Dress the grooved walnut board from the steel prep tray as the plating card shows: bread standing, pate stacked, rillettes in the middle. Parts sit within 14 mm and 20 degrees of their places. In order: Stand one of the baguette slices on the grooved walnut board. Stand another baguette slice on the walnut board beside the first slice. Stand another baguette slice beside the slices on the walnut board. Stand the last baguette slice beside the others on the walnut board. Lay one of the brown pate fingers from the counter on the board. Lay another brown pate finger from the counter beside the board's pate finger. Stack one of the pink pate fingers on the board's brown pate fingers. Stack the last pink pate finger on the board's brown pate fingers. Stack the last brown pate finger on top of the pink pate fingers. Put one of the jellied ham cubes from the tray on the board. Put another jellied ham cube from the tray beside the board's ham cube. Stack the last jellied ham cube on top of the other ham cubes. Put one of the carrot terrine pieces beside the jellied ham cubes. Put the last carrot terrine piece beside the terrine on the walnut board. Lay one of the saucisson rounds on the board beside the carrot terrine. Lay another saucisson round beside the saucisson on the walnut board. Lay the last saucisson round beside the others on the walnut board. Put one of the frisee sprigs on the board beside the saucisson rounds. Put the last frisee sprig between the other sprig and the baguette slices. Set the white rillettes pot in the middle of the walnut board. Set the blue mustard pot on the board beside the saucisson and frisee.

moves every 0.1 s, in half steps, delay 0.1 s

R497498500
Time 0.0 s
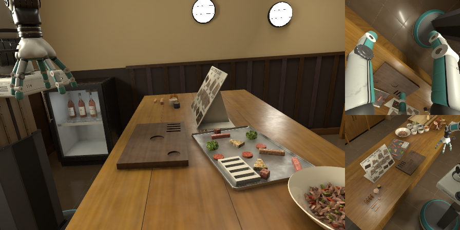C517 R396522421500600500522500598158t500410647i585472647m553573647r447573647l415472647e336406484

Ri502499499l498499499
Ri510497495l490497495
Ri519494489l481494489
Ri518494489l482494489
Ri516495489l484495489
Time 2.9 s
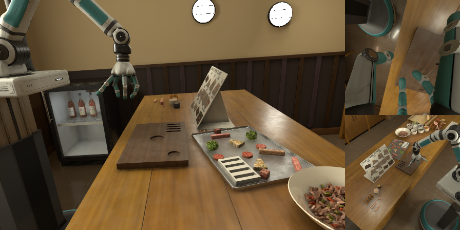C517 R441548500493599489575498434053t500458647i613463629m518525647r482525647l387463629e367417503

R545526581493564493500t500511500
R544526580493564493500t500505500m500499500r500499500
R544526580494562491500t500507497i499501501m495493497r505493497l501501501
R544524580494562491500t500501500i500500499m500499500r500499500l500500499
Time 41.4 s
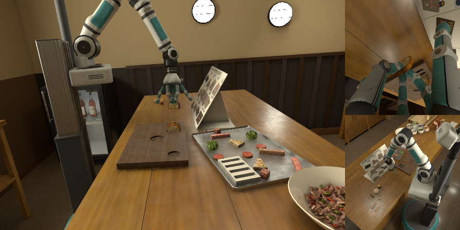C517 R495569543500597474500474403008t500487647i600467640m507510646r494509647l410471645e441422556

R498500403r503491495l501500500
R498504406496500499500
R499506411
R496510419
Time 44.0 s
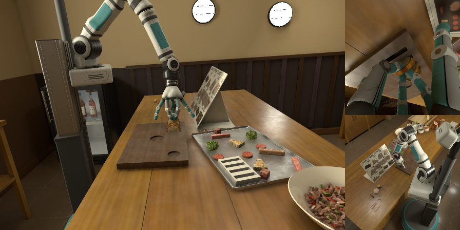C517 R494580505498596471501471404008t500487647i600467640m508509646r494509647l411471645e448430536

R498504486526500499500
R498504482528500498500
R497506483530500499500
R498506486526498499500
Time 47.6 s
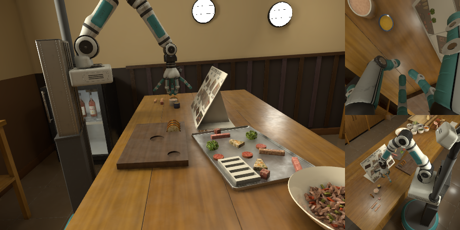C517 R494564583500600500500500400028t500478647i612463629m513518647r487518647l387463629e436419566

R499498602t500499500m501501500r499501500
R497498601t500499500
R498498599t500499500m501501500
R501500596t500499500r500501500
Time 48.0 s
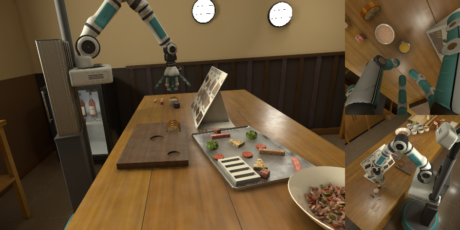C517 R494564606500600499499499400031t500477647i612463629m514519647r486519647l387463629e437423578

R500502593t500499500
R499504588501502498500m500501500r500501500
R500508583t500499500r499501500
R499512578
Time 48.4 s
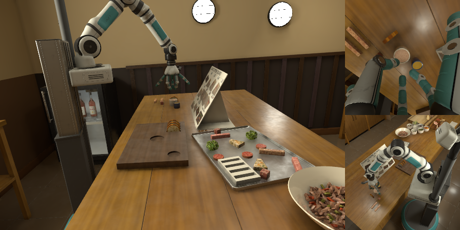C517 R494565628500600499498499400032t500476647i612463629m514520647r486520647l387463629e437428588

R498518562
R498522540
R501518520
R500508507
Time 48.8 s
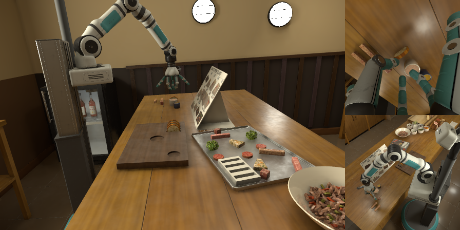C517 R494570642500600499498499400034t500475647i612463629m514520647r485520647l387463629e439434596

hold
R498496496
hold
hold
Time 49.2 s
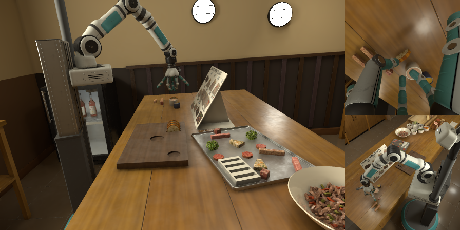C517 R495571643500600500498500400034t500475647i612463629m514520647r485520647l387463629e439435597

hold
R499498494
hold
hold
hold
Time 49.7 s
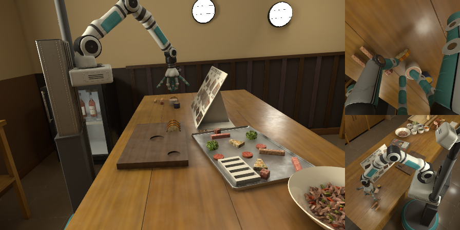C517 R495571643500600500498500400034t500475647i612463629m514520647r485520647l387463629e439435596

R498514499
R498534499502498501500
R498548499502496501500
R500552497
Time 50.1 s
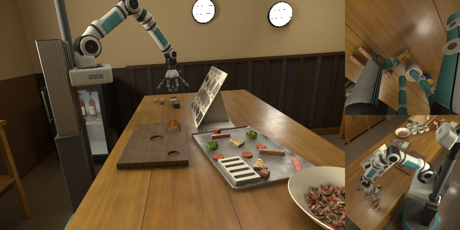C517 R495576643500600500499500400034t500475647i612463629m514520647r485520647l387463629e442439598

R500546497500498500500
R498534499t500502500m499498500r502498500
R497518498t500505500m497496500r503495500
R497506498t500505500r503495500
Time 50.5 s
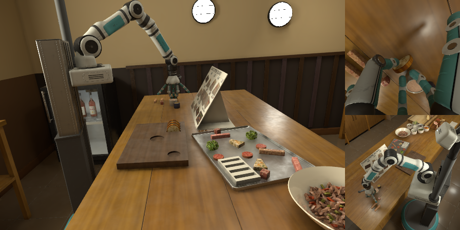C517 R495585643499600500500500400033t500475647i612463629m514520647r485520647l387463629e444444600

Rt500505500m497496500r504495500
R500498497t500505500m497496500r504495500
Rt500505500m497496500r504495500
Rt500505500m497495500r504495499
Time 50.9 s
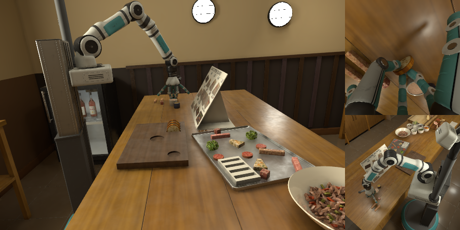C517 R495586643500600500500500400019t500483647i612463629m510515647r490514647l387463629e444445601

Rt500505500m497495500r504495499
Rt500505500m497495500r504495500
Rt500501499r500499499
Rt500504497i499500501m498497497r502497497
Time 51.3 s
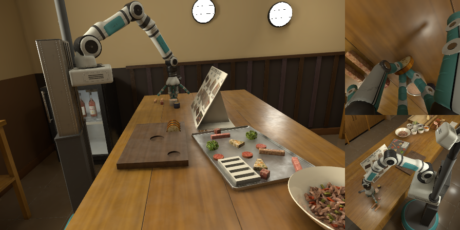C517 R495586643500600500500500400010t500486648i612463629m508511648r493510648l387463629e444445601

Rt500508495i498501503m496495495r504494495l503501503
Rt500510494i495502505m495494495r505493495l506502505
R500494497i494502505m496494496l506502505
R498478496t500509495i494502505l506502505
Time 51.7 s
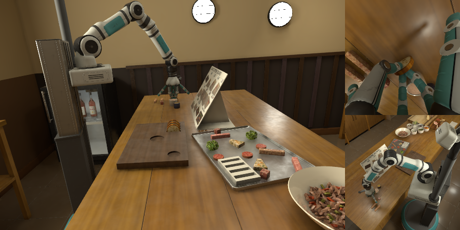C517 R495586643500600500500500400009t500487646i611464631m507510646r493510646l390464632e444445601

R497460493i494502505r504493496l506502505
R497442476i494502505l506502505
R498434454497500500500i494502504l506502504
R498444430494500501500i494502504
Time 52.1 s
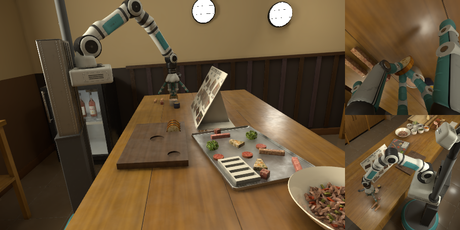C517 R495576640500600500500500400008t500487646i602467638m507510646r494510646l398467638e441436595

R499464411494500501500i494502504
R499478401493500500500i494502504l504501503
R498486398492500501500l506502503
R497492397492502501500i498501501l504501502
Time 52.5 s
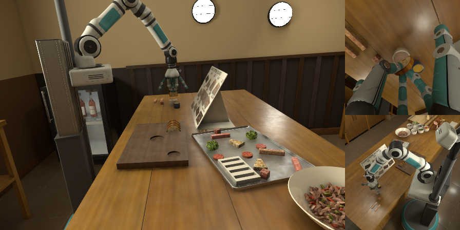C517 R495569623500600496500496400008t500487646i596469642m507510646r494510646l401468641e439429588

R498496396493502500500l501500500
R498498396493500500500l502501501
R498498396493500500500i499500500l503501502
R498498396491500499500
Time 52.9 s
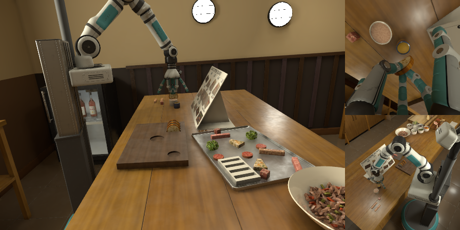C517 R494569598499600491499491400008t500487646i594470643m507510646r494510646l406470643e439424576

R498498396490500500500t500508496i498500501r503492496
R498498396492500501500i497501501
R498498396493502500500l499500499
R498500396493502500500
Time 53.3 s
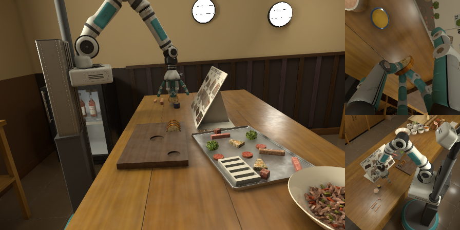C517 R494568578499599486499486401008t500487646i592470644m507510646r493509646l409470645e440422569

R498498396493500500500
R498498396491500499500t500509495i499500500l502500501
R500498397491500499500
R497500400493500500500
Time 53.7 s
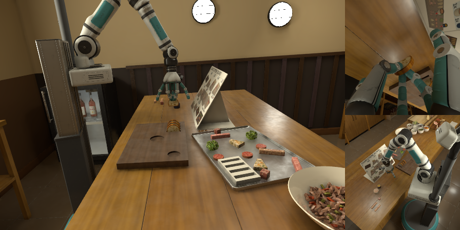C517 R494569552499598480499480402008t500487647i589471645m507510646r493509646l409470644e440421557

R498500403493500500500
R498500406493500500500
R499502411493502500500
R497506417493502500500
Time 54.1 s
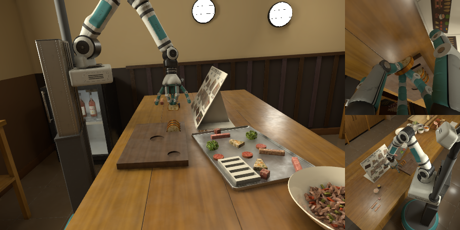C517 R494569533499597476499476403008t500487646i589471645m507510646r493509646l410470645e441421550

R498510423493500500500
R498516430493500500500
R499522443
R500528466496500499500
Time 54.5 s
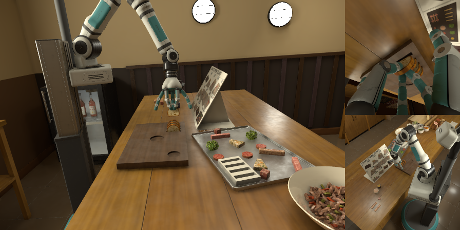C517 R494572516499596472498472404008t500487646i589471645m507510646r493509646l410470645e443424542

R498530486
R497518498
hold
hold
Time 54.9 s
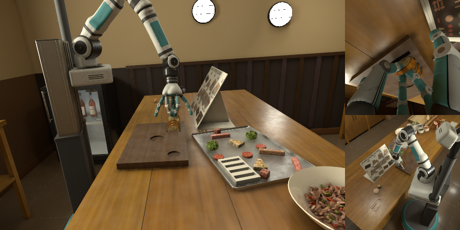C517 R494577511499595470498470405008t500487646i589471645m507510646r493509646l410470645e447428540

hold
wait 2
R499500502
hold
hold
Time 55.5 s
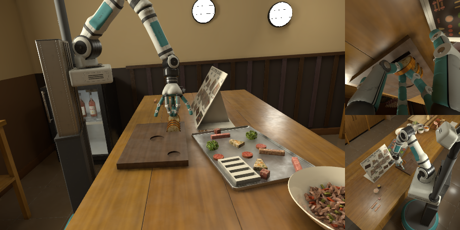C517 R494577511499595470498470405008t500487646i589471645m507510646r493509646l410470645e447428540

Rm497494496
hold
hold
R496504502
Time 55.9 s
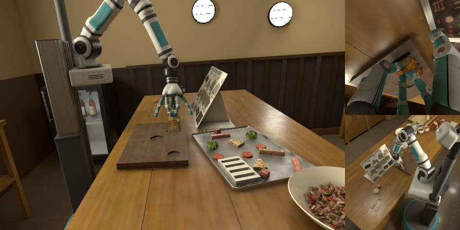C517 R494577511499595470498470405008t500487646i589471645m507510646r493509646l410470645e447428540

R495508504498498499500
R495508507
R497506508498500499500
R498506506
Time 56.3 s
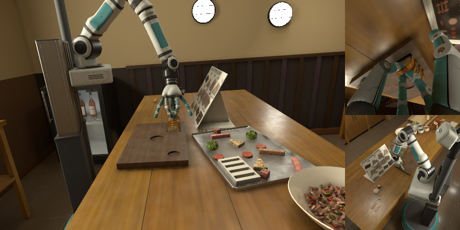C517 R494579512499595469498469405008t500487646i589471645m507510646r493509646l410470645e448429540

R498506503503500500500m498494497
R497504498507500500500
R497502493513500499500
R498502489521500498500
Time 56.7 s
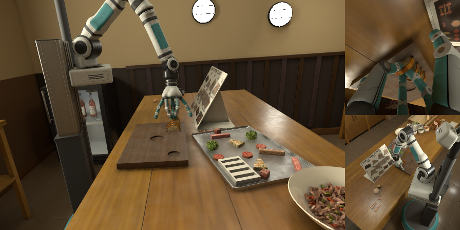C517 R493581513499596472498472404008t500487647i589471645m508510646r494509646l410470645e449429540

R498502486526500499500
R497504483527500500500
R499506484527500500500
R498506489521500498500
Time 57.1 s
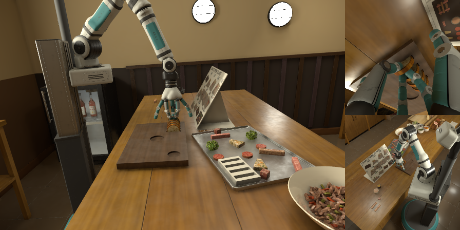C517 R493582510500600491498491400008t500487647i589471645m508510646r494509646l410470645e447430533

R499504492514500498500
R498502496507500500500
hold
hold
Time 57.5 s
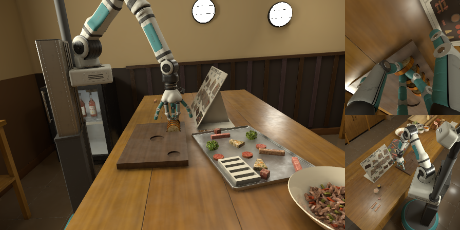C517 R494583509500600500498500400008t500487646i589471645m508510646r494509646l410470645e447431528

hold
R497496500t500505498m498497499r501496498
R497496500t500501500m500499500r501500500
Rt500499500m500501500r500501500
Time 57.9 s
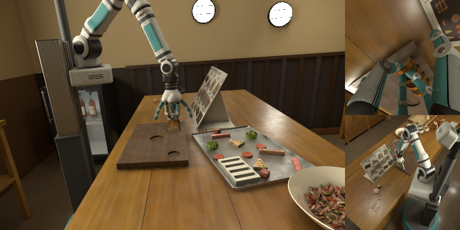C517 R494583509500600500498500400009t500487647i589471645m508510647r493510647l410470645e447431528

Rm501501499
Rt500499499r499501499
Rt500499499i502499499m501501499r498501499l499500499
Rt500496499i503499499m503504500r496504500l497499499
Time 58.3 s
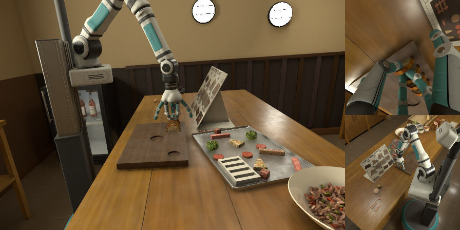C517 R494582509500600500498500400012t500485647i589471645m509511646r493511646l410470645e447431528

R497488500t500496500m502503500
R497470500t500498501i509497495l491497495
R496456517500494500500t500499500i513496492l490497493
R491452547500486500500i513496492m500501501l490497493
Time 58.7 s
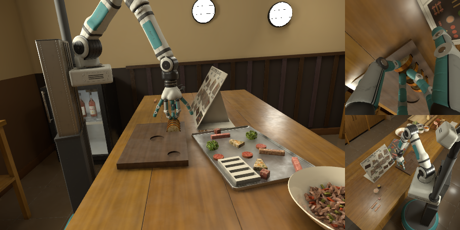C517 R493577510500600500500500400020t500481647i598468640m511514646r490515647l402468641e443427530

R487458574500480500500i511497492m501501501r499501500l489497492
R485472590500474500500i509497493l489497491
R485486597500472500500i507498494m500501500
R483492601502472501500
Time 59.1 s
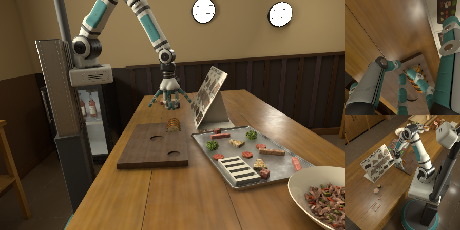C517 R491571526501600499515499401022t500481646i609465632m511515647r489515647l391465633e440422538

R483494601502472501500t500499500m500501500r499501500l497499498
R483496601500472500500
R483498601500472500500i501499499
R483500601503470500500
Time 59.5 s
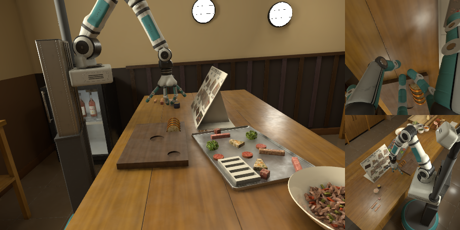C517 R488570549500600499536499407023t500480646i612464630m511516647r488516647l387463629e438419549

R483498601503470500500t500499500m501501500
R483498601502472501500
R483498601502472501500r500501500
R484500602502472501500
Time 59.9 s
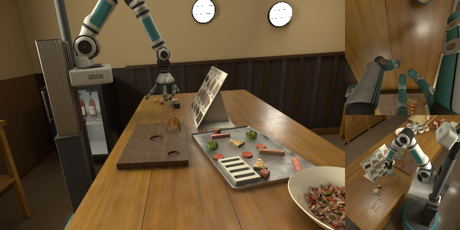C517 R484570574500600499558499419025t500479646i613463629m512517647r488517647l387463629e436418564

R486500600503472500500
R484498599503470500500
R484498599502470501500t500499500m501501500r499501500
R484498599502472501500
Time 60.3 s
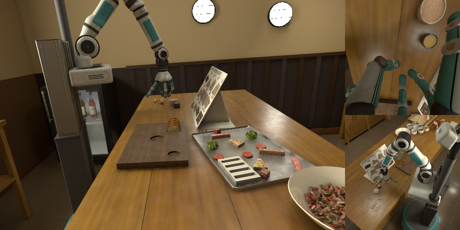C517 R481570594500600499573499432026t500479646i613463629m512517647r488517647l387463629e434419572

R486498600502472501500
R486498600503470500500
R484500599503470500500t500499500
R482498598502472501500m500501500
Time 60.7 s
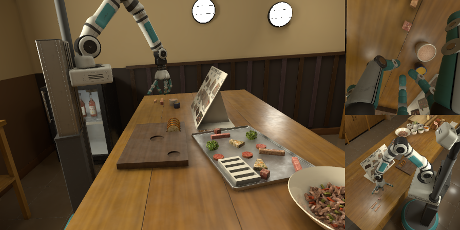C517 R478570617500600499587499450028t500478646i613463629m513518647r487518647l387463629e432422583

R483498596502472501500m501501500r499501500
R486500593503474500500
R486504588500474500500
R487506584500476500500
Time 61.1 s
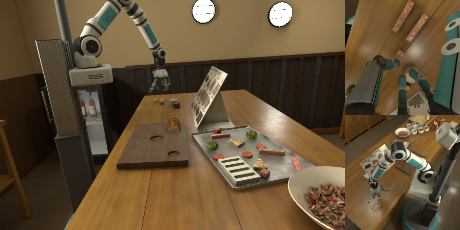C517 R475571638500600500595500469030t500478646i613463629m514519647r487519647l387463629e430426594

R486512578502478501500t500499501
R486518571503478500500
R490522556503482500500t500499500
R495526535502490501500
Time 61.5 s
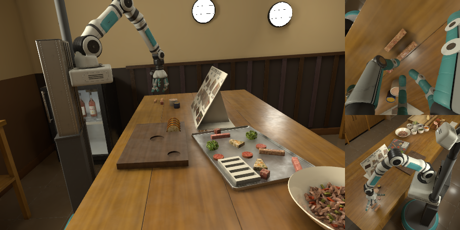C517 R472574656500600499599500486031t500477647i613463629m514519647r486519647l387463629e429433604

R497522515502496501500
R498510503501498498500
hold
hold
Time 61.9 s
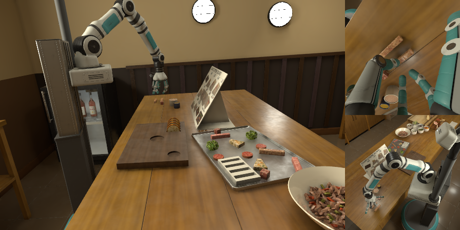C517 R472578659500600500599500489031t500476646i613463629m514519647r486519647l387463629e430438608

hold
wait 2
R499496494
hold
hold
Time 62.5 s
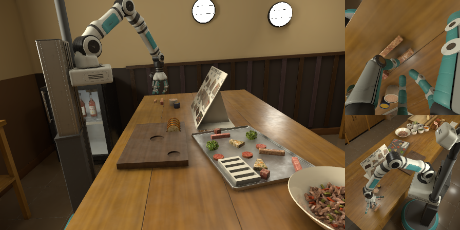C517 R472578659500600500599500489031t500476646i613463629m514519647r486519647l387463629e430437608

hold
R500516497
R502534497
R502548497502498501500
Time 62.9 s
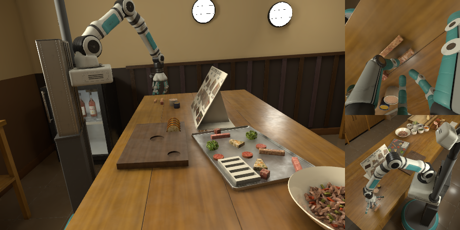C517 R472581659500600500599500489031t500476646i613463629m514519647r486519647l387463629e431438608

R501552498
R500546497
R500532497500500500500t500501500m499498500r501499500
R500516497t500505500m497496500r503496500
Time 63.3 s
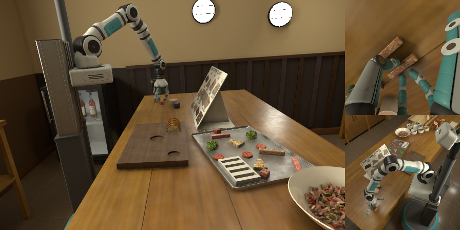C517 R472591659500600500599500490031t500476646i613463629m514519647r486519647l387463629e434446612

R498506496t500508500
Rt500505500m496496500r503496500
Rt500505500m496496500r503496500
Rt500501500m497496500r503495500
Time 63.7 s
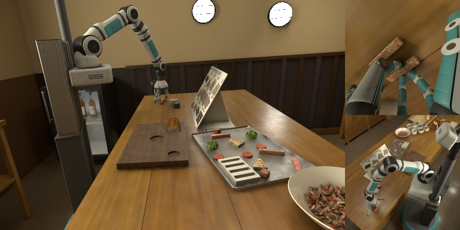C517 R472593659500600500599500490020t500483647i613463629m510515647r489515647l387463629e435447612

Rt500503498i499501501m499498498r501497498l501500501
Rt500506496i496502504m498496496r502496496l503501503
Rt500509495i494502505m497495496r503495496l506502505
R498494499i494502505l507502506
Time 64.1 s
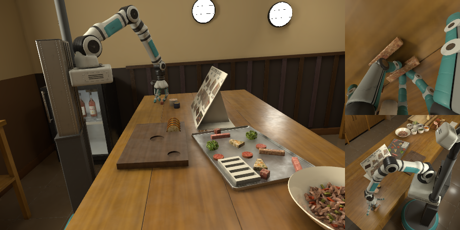C517 R472593659500600500599500490016t500484646i611464631m509513646r490514646l389464631e435447612

R500478497i494502505l506502505
R499458492i494502505r503494497l506502505
R498442469i494502504m498495497l506502505
R498434444i494502504l506502504
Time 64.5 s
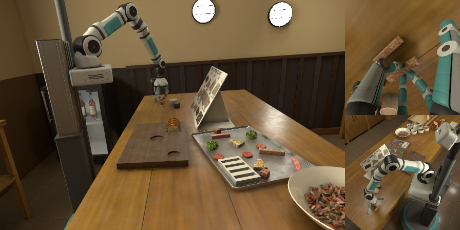C517 R472587658500600500599500490015t500484646i604466637m508513646r491514646l396466637e434444611

R497444422i494502504l503501502
R495462406i493502504m499495498r502494497
R496478399i493502504
R495488396i493502504
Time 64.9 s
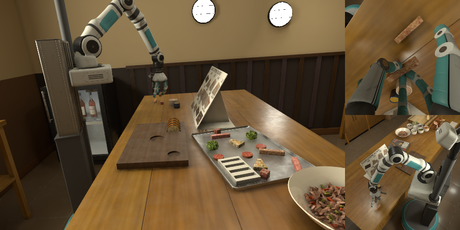C517 R472577640500600501599500490015t500484646i596469642m508513646r491514646l403469642e431431600

R495494393
R496496392498498499500
R496496392
R496498392
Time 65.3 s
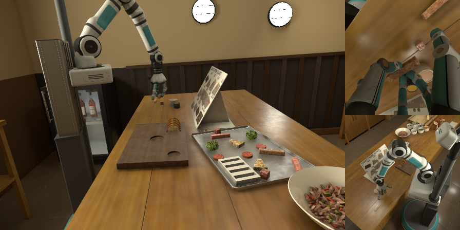C517 R471576617500600501600500491015t500484646i590470645m509513646r491514646l403469642e432424588

R496498392
R496498392
R494498391
R494500391
